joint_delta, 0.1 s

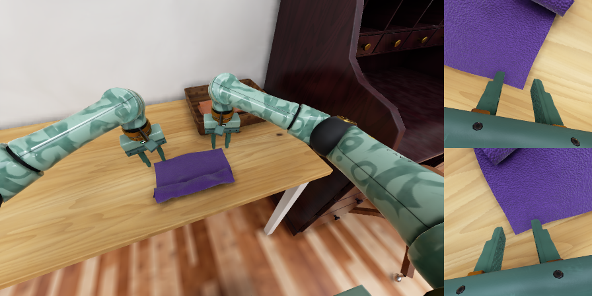R joints 87 21 -68 75 112 -120 -83, 609 -116 830, 0 5 -100, 12 99 5, 37. L joints 90 23 -76 81 114 -114 -74, 592 111 829, 1 -5 -100, -24 97 -5, 37. Torso joints 205. Base. Head -14 46. Camera 206 -20 1239, 68 -17 -72, -25 -97 0

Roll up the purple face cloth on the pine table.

R486486524458478506383500 L484489522462483501387500 B500500500 E501500
